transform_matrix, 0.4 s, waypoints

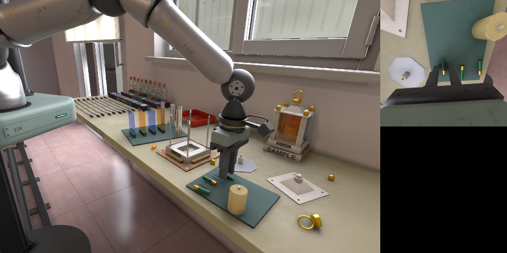R 698 82 767, 0 0 -100, -45 -89 0, 25. Base. Camera 715 -400 1052, -23 91 -33, 96 26 5
matrix: 0.892 -0.452 -0.003 0.698 -0.452 -0.892 -0.001 0.082 -0.002 0.002 -1.000 0.767; gripper: 0.025
base: 0.000 0.000 0.000

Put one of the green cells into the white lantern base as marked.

matrix: 0.892 -0.452 -0.001 0.698 -0.452 -0.892 -0.001 0.082 0.000 0.001 -1.000 0.762
